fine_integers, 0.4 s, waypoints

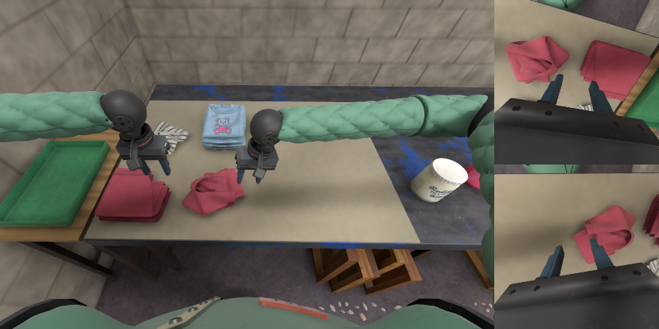R 516 -4 961, -6 21 -98, -15 96 22, 50. L 506 260 1022, 0 -1 -100, 1 100 -1, 50. Base. Head 0 52. Camera 138 3 1520, 62 0 -79, 0 -100 0
51621,-431,96143,2403,-30684,-3355,5035,50585,26001,102169,-192,-31403,88,5005,0,0,0,-8,8994

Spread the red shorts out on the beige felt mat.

53363,-2923,88929,5285,-29296,-7006,5035,50593,25989,102180,-196,-31404,85,5005,6,-8,-2,-12,8992
